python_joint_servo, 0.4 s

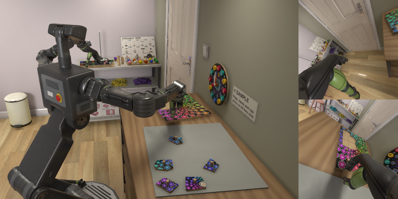R joints 59 97 -62 106 112 -55 -34, 392 -435 79, -1 0 -100, 80 59 -1, 26, tips 15 26 124, 23 67 125, 6 67 125, -10 41 66, -21 39 59. L joints 88 67 -53 125 79 -99 53, 412 269 235, 0 0 -100, -100 0 0, 96, tips 15 12 123, 21 -106 124, 4 -106 125, -13 -107 122, -28 -104 102. Torso joints 366. Base. Camera -719 -1185 748, 70 59 -40, 64 -77 0
right.servo_j([1.035, 1.694, -1.086, 1.845, 1.960, -0.951, -0.590])
right.gripper.move(0.026)
right.move_thumb(0.015, 0.026, 0.124)
right.move_index(0.023, 0.067, 0.125)
right.move_middle(0.006, 0.067, 0.125)
right.move_ring(-0.010, 0.041, 0.066)
right.move_little(-0.021, 0.039, 0.059)
left.servo_j([1.540, 1.162, -0.917, 2.185, 1.377, -1.730, 0.923])
left.gripper.move(0.096)
left.move_thumb(0.015, 0.012, 0.123)
left.move_index(0.021, -0.106, 0.124)
left.move_middle(0.004, -0.106, 0.125)
left.move_ring(-0.013, -0.107, 0.122)
left.move_little(-0.028, -0.104, 0.102)
torso.move(0.366)
base.move(0.000, 0.000, 0.000)

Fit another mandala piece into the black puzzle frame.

right.servo_j([1.142, 1.985, -1.314, 1.820, 2.209, -0.953, -0.919])
right.move_index(0.023, 0.068, 0.125)
right.move_middle(0.006, 0.068, 0.125)
right.move_ring(-0.010, 0.040, 0.066)
right.move_little(-0.022, 0.039, 0.059)
